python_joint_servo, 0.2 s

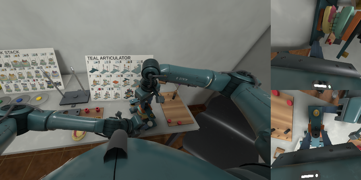R joints 71 35 -78 113 -104 97 46, 395 -105 124, 0 0 -100, -50 87 0, 36. L joints 64 25 -108 116 -157 35 -47, 320 -94 29, 20 -72 -67, 18 -64 74, 0. Torso joints 406. Base. Head -8 46. Camera 109 -11 535, 69 -10 -72, -14 -99 0
right.servo_j([1.246, 0.607, -1.362, 1.972, -1.808, 1.692, 0.803])
right.gripper.move(0.036)
left.servo_j([1.113, 0.440, -1.878, 2.022, -2.734, 0.618, -0.813])
left.gripper.move(0.000)
torso.move(0.406)
base.move(0.000, 0.000, 0.000)
head.move(-0.138, 0.804)

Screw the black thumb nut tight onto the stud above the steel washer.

right.servo_j([1.273, 0.611, -1.391, 1.969, -1.793, 1.670, 0.343])
left.servo_j([1.112, 0.437, -1.881, 2.019, -2.732, 0.619, -0.814])
